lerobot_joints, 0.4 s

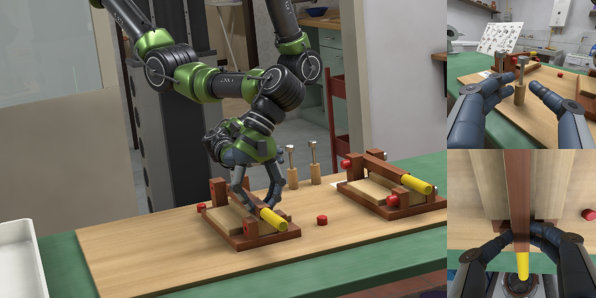R joints -25 41 50 -43 -101 -73, 665 -39 90, 9 -5 -100, -9 99 -6, 18, tips 0 -18 145, 12 17 146, -12 17 146. L joints -72 -24 94 -99 -68 -158, 365 111 85, 82 57 0, 57 -82 1, 21, tips 0 20 145, 12 -18 146, -12 -18 146. Torso joints 705. Base. Camera 2006 -485 586, -93 27 -26, 30 95 -12
{"right_j1.pos": -25.3, "right_j2.pos": 40.8, "right_j3.pos": 50.5, "right_j4.pos": -42.8, "right_j5.pos": -101.2, "right_j6.pos": -73.2, "right_grip.pos": 14, "right_thumb_x.pos": 0.0, "right_thumb_y.pos": -18.0, "right_thumb_z.pos": 144.9, "right_index_x.pos": 11.5, "right_index_y.pos": 17.5, "right_index_z.pos": 145.6, "right_middle_x.pos": -11.5, "right_middle_y.pos": 16.7, "right_middle_z.pos": 146.0, "left_j1.pos": -71.7, "left_j2.pos": -24.0, "left_j3.pos": 93.7, "left_j4.pos": -98.7, "left_j5.pos": -68.3, "left_j6.pos": -157.7, "left_grip.pos": 16, "left_thumb_x.pos": 0.0, "left_thumb_y.pos": 19.6, "left_thumb_z.pos": 145.4, "left_index_x.pos": 11.5, "left_index_y.pos": -18.1, "left_index_z.pos": 146.1, "left_middle_x.pos": -11.5, "left_middle_y.pos": -18.1, "left_middle_z.pos": 146.1, "t1.pos": 705.1, "forward.pos": 0.0, "left.pos": 0.0, "turn_left.pos": 0.0}

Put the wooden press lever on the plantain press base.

{"right_j1.pos": -23.8, "right_j2.pos": 38.5, "right_j3.pos": 61.0, "right_j4.pos": -39.9, "right_j5.pos": -105.5, "right_j6.pos": -77.7, "right_grip.pos": 2, "right_thumb_x.pos": 0.0, "right_thumb_y.pos": 3.6, "right_thumb_z.pos": 135.5, "right_index_x.pos": 11.5, "right_index_y.pos": -2.3, "right_index_z.pos": 138.1, "right_middle_x.pos": -11.5, "right_middle_y.pos": 0.7, "right_middle_z.pos": 139.2, "left_j1.pos": -71.8, "left_j2.pos": -24.0, "left_j3.pos": 93.8, "left_j4.pos": -98.6, "left_j5.pos": -68.5, "left_j6.pos": -157.8, "left_grip.pos": 16, "left_thumb_x.pos": 0.0, "left_thumb_y.pos": 19.7, "left_thumb_z.pos": 145.4, "left_index_x.pos": 11.5, "left_index_y.pos": -18.5, "left_index_z.pos": 145.9, "left_middle_x.pos": -11.5, "left_middle_y.pos": -18.5, "left_middle_z.pos": 145.9, "t1.pos": 705.1, "forward.pos": -0.1, "left.pos": 0.0, "turn_left.pos": 0.0}
